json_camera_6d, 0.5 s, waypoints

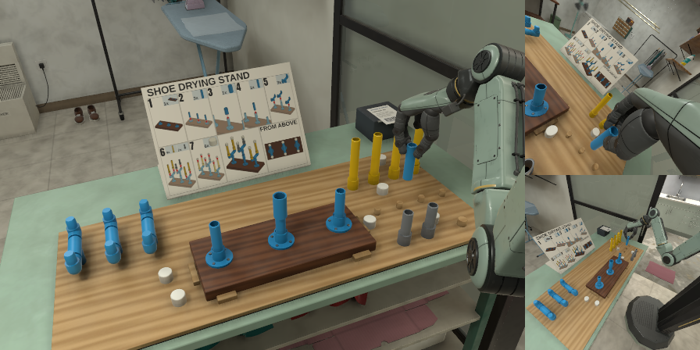R 335 -60 986, 2 80 60, -56 -49 67, 11, tips 19 40 148, 32 70 150, 8 71 149, -13 50 68. Base. Camera 695, -6 -83 -55
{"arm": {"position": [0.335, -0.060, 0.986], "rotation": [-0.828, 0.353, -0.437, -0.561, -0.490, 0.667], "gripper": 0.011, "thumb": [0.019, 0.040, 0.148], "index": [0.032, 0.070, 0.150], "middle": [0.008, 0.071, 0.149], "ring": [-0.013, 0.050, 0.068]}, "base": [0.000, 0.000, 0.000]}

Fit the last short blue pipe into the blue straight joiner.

{"arm": {"position": [0.227, -0.070, 0.929], "rotation": [-0.825, 0.354, -0.440, -0.564, -0.487, 0.667], "gripper": 0.000, "thumb": [0.022, 0.063, 0.140], "index": [0.029, 0.057, 0.145], "middle": [0.008, 0.060, 0.144], "ring": [-0.014, 0.052, 0.067]}, "base": [0.000, 0.000, 0.000]}
